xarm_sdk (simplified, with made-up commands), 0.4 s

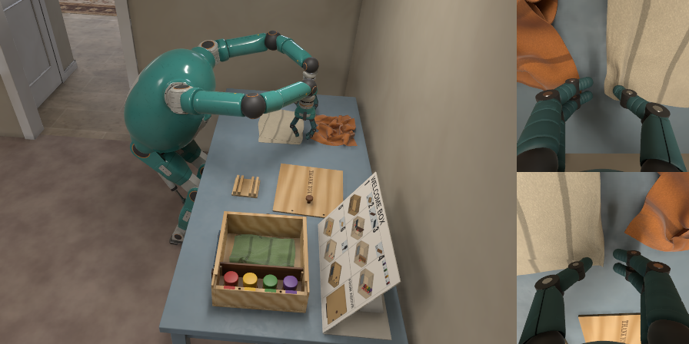R 598 -107 42, 1 0 -100, 100 0 1, 29, tips 0 -24 145, 12 22 147, -12 23 147. L 600 116 38, 1 0 -100, -100 0 -1, 29, tips 0 23 146, 12 -22 147, -12 -22 147. Base. Camera 581 -1683 1090, -9 77 -63, 99 14 4
right.set_servo_cartesian([598.3, -106.8, 41.8, 179.6, 0.0, 89.9])
right.set_gripper_position(197)
right.move_thumb(0.0, -23.8, 145.5)
right.move_index(11.5, 22.5, 146.8)
right.move_middle(-11.5, 22.7, 146.8)
left.set_servo_cartesian([600.3, 116.1, 38.1, -179.7, -0.1, -89.8])
left.set_gripper_position(192)
left.move_thumb(0.0, 23.5, 145.9)
left.move_index(11.5, -21.9, 146.6)
left.move_middle(-11.5, -22.4, 146.8)
base.move(0.0, 0.0, 0.0)

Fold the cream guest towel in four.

right.set_servo_cartesian([599.4, -106.7, 44.0, 179.6, 0.0, 89.9])
right.set_gripper_position(203)
right.move_thumb(0.0, -24.2, 145.5)
right.move_index(11.5, 23.4, 146.9)
right.move_middle(-11.5, 23.3, 146.8)
left.set_servo_cartesian([601.3, 116.2, 40.1, -179.6, -0.1, -89.8])
left.set_gripper_position(201)
left.move_thumb(0.0, 24.2, 145.9)
left.move_index(11.5, -22.6, 146.5)
left.move_middle(-11.5, -23.4, 146.7)
base.move(0.0, -0.1, 0.0)
